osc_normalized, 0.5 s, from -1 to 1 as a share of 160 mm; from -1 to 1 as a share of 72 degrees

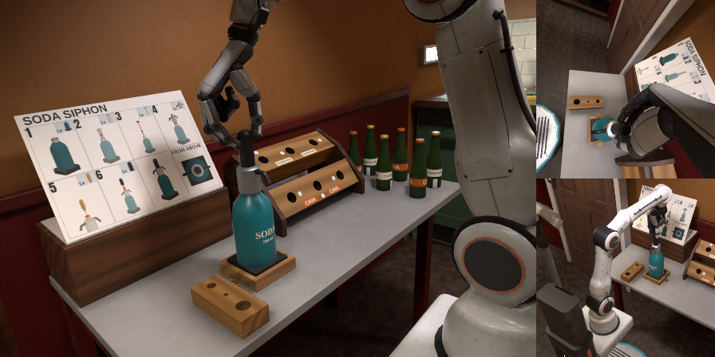R 582 -11 1097, -20 -23 -95, 60 74 -31, 27, tips 21 42 176, 34 88 178, 8 92 178, -14 59 81, -31 59 73. Base. Camera -40 544 1278, 67 -67 -32, -72 -69 -8

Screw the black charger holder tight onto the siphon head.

[0.003, -0.006, -0.001, 0.003, -0.001, -0.640, 0.82, 0.000, 0.000, 0.000, 0.000, 0.000, 0.000, 0.000, 0.000, 0.000, -0.005, 0.010, -0.003, 0.000, 0.000, 0.000, 0.000, 0.000, 0.000]
